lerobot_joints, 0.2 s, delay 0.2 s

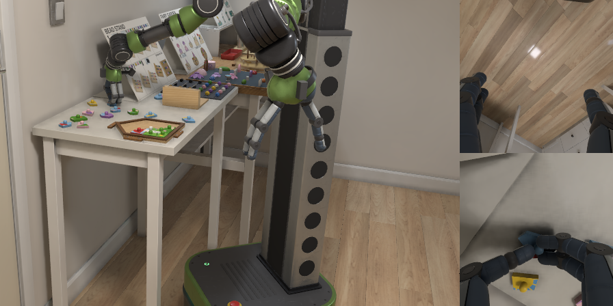R joints 25 5 61 -47 -48 -99, 432 -455 8, 1 -5 -100, -20 98 -5, 2, tips 0 -11 129, 12 9 130, -12 8 130. L joints 56 34 60 -36 -114 -65, 341 703 241, 0 0 -100, -100 0 0, 126, tips 0 75 145, 12 -74 147, -12 -74 147. Torso joints 830. Base. Camera 831 1563 589, -38 -86 -35, -92 38 6
{"right_j1.pos": 24.9, "right_j2.pos": 5.2, "right_j3.pos": 60.7, "right_j4.pos": -47.3, "right_j5.pos": -48.0, "right_j6.pos": -98.9, "right_grip.pos": 2, "right_thumb_x.pos": 0.0, "right_thumb_y.pos": -10.5, "right_thumb_z.pos": 128.7, "right_index_x.pos": 11.5, "right_index_y.pos": 8.6, "right_index_z.pos": 130.3, "right_middle_x.pos": -11.5, "right_middle_y.pos": 8.4, "right_middle_z.pos": 130.3, "left_j1.pos": 55.6, "left_j2.pos": 33.7, "left_j3.pos": 60.0, "left_j4.pos": -35.6, "left_j5.pos": -114.4, "left_j6.pos": -64.7, "left_grip.pos": 100, "left_thumb_x.pos": 0.0, "left_thumb_y.pos": 75.2, "left_thumb_z.pos": 145.4, "left_index_x.pos": 11.5, "left_index_y.pos": -74.1, "left_index_z.pos": 146.5, "left_middle_x.pos": -11.5, "left_middle_y.pos": -74.1, "left_middle_z.pos": 146.5, "t1.pos": 829.8, "forward.pos": 0.0, "left.pos": 0.0, "turn_left.pos": 0.0}

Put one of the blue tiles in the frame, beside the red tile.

{"right_j1.pos": 24.9, "right_j2.pos": 4.1, "right_j3.pos": 63.7, "right_j4.pos": -46.1, "right_j5.pos": -49.4, "right_j6.pos": -100.8, "right_grip.pos": 0, "right_thumb_x.pos": 0.0, "right_thumb_y.pos": -9.3, "right_thumb_z.pos": 128.2, "right_index_x.pos": 11.5, "right_index_y.pos": 7.8, "right_index_z.pos": 129.8, "right_middle_x.pos": -11.5, "right_middle_y.pos": 8.3, "right_middle_z.pos": 130.6, "left_j1.pos": 55.6, "left_j2.pos": 33.7, "left_j3.pos": 60.0, "left_j4.pos": -35.6, "left_j5.pos": -114.4, "left_j6.pos": -64.7, "left_grip.pos": 100, "left_thumb_x.pos": 0.0, "left_thumb_y.pos": 75.2, "left_thumb_z.pos": 145.4, "left_index_x.pos": 11.5, "left_index_y.pos": -74.1, "left_index_z.pos": 146.5, "left_middle_x.pos": -11.5, "left_middle_y.pos": -74.1, "left_middle_z.pos": 146.5, "t1.pos": 829.8, "forward.pos": 0.0, "left.pos": 0.0, "turn_left.pos": 0.0}
